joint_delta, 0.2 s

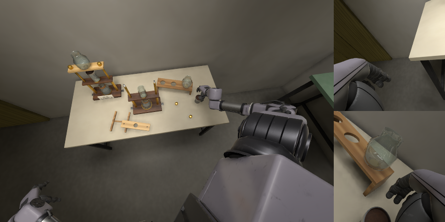R joints -37 47 91 -1 -35 81, 271 -599 102, 0 0 -100, 71 -70 0, 75, tips 15 2 124, 25 91 126, 5 92 125, -15 92 122, -37 91 108. L joints 21 20 77 22 -62 -5, 592 424 195, 0 0 -100, -100 0 0, 96, tips 15 12 123, 26 -105 124, 5 -106 125, -16 -106 122, -40 -102 103. Torso joints 563. Base. Camera 195 -47 932, 23 -32 -92, -81 -59 0

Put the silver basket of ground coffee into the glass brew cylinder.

R525471472497510469499t500501500i500500500m500500500r500500500l500500500 L500501500501500500500
